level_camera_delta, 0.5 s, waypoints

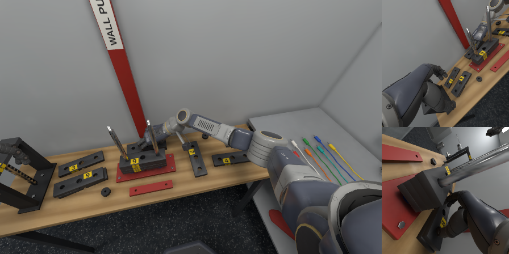R -181 613 446, -36 89 28, -87 -21 -45, 65, tips 14 8 124, 24 88 125, 7 88 125, -10 40 66, -21 39 59. L -432 364 173, 1 100 0, -4 0 -100, 67, tips 15 -5 124, 24 -88 126, 6 -88 125, -9 -40 66, -22 -39 60. Base. Head -12 48. Camera 1417, 0 74 67, 100 0 0

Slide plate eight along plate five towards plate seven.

R548504511500500500515t505486499i500500500m500500500r500500500l500500500 L501500501500500500501t500501500i500500500m500500500r500500500l500500499 B500500500
